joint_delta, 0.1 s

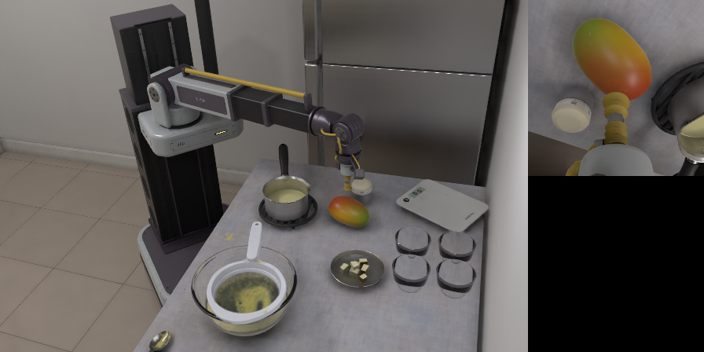R joints -22 95 115 140 0 -95 22, 727 280 116, 0 0 -100, 0 -100 0, 40. Torso joints 528. Camera 1809 -412 1031, -77 31 -56, 42 90 -8

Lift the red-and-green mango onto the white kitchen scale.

R499487501501500513501460
